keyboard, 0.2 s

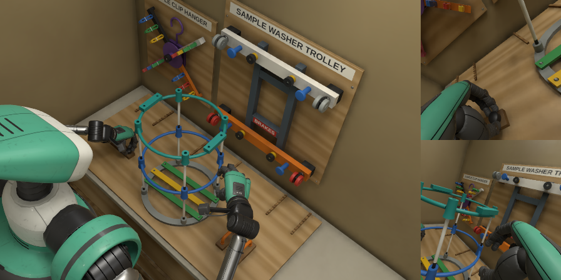R 89 1067 786, -27 78 56, 19 -53 83, 36, tips 15 22 124, 24 72 125, 7 72 125, -10 40 66, -21 39 59. L -238 1337 1129, 5 100 6, -63 7 -78, 14, tips 15 -31 124, 24 -60 125, 6 -60 126, -10 -41 58, -21 -41 53. Base. Camera 2204, 4 75 67, 100 -6 0

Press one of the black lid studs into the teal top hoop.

R> x1 L> d2 r25 s1 x14 thumb 0 -1 0 index 0 1 -1 middle 0 0 -1 ring 0 -1 -1 little 0 -1 -1
